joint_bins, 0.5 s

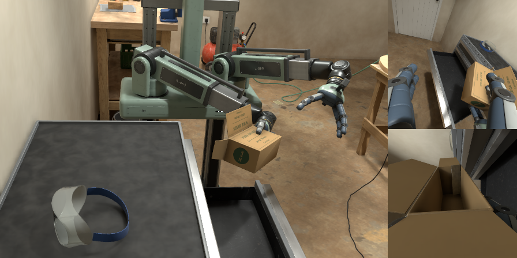R joints -54 77 111 -98 -81 -80, 576 144 946, 90 -43 10, 6 -11 -99, 69, tips 0 -45 145, 12 41 147, -12 41 147. L joints 37 103 66 64 -79 44, 611 328 1054, 76 -53 -38, -39 -83 40, 126, tips 0 75 145, 12 -74 147, -12 -74 147. Torso joints 527. Camera 1678 -240 1575, -88 14 -46, 13 99 7

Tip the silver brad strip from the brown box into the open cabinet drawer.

132 124 119 169 173 160 109 128 128 128 128 128 128 128 128 128 128 128 128 128 128 128 255 128 128 128 128 128 128 128 128 128 128
